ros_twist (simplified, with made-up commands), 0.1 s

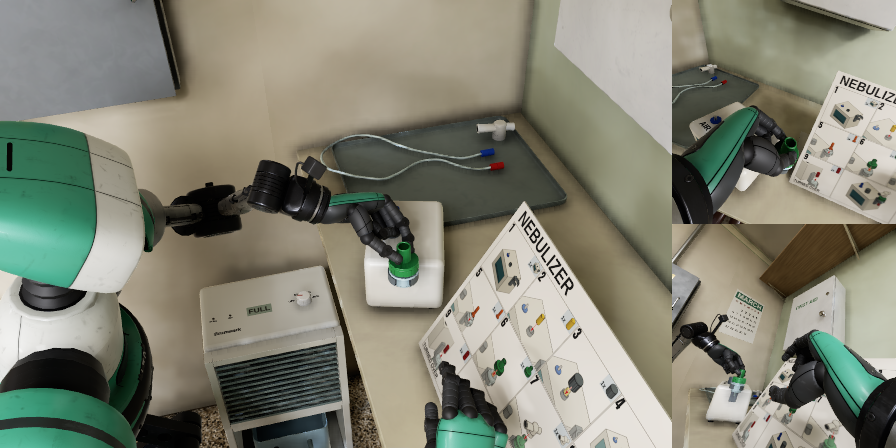R 515 -163 193, 8 96 -26, 31 22 92, 29, tips 15 17 124, 15 77 125, 6 44 74, -10 40 66, -21 39 60. L 533 115 168, 48 -61 -63, -79 -61 -2, 6, tips 19 -33 124, 15 -62 125, 6 -45 63, -11 -43 56, -22 -42 51. Base. Camera 363 -643 867, 8 77 -64, 99 -15 -7

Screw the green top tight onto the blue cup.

right_twist: {linear: {x: 0.000, y: 0.000, z: 0.000}, angular: {x: 0.00, y: 0.00, z: 0.00}}
right_gripper: {position: 0.029}
right_thumb: {thumb_x: 0.000, thumb_y: 0.000, thumb_z: 0.000}
right_index: {index_x: 0.000, index_y: 0.000, index_z: 0.000}
right_middle: {middle_x: 0.000, middle_y: 0.000, middle_z: 0.000}
right_ring: {ring_x: 0.000, ring_y: 0.000, ring_z: 0.000}
right_little: {little_x: 0.000, little_y: 0.000, little_z: 0.000}
left_twist: {linear: {x: 0.000, y: 0.000, z: 0.000}, angular: {x: 0.01, y: 0.09, z: -0.75}}
left_gripper: {position: 0.000}
left_thumb: {thumb_x: -0.017, thumb_y: 0.001, thumb_z: 0.001}
left_index: {index_x: 0.000, index_y: 0.000, index_z: 0.000}
left_middle: {middle_x: 0.000, middle_y: 0.000, middle_z: 0.000}
left_ring: {ring_x: 0.000, ring_y: 0.000, ring_z: 0.000}
left_little: {little_x: 0.000, little_y: 0.000, little_z: 0.000}
cmd_vel: {linear: {x: 0.000, y: 0.000}, angular: {z: 0.00}}
